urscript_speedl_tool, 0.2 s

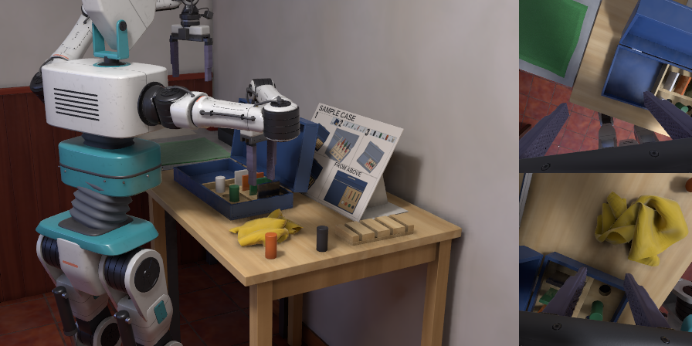R 8 614 1862, 0 100 1, -71 1 -71, 64. L -227 386 2270, 0 100 0, 83 0 -56, 128. Base. Camera 744, 0 31 95, 100 0 0

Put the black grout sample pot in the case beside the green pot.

speedl(in_tool([0.236, 0.039, -0.003, 0.00, 0.00, 0.00]), a=5) # right
rq_move(128) # right
speedl(in_tool([0.000, 0.000, 0.000, 0.00, 0.00, 0.00]), a=5) # left
rq_move(0) # left
set_base([0.000, 0.000, 0.00])
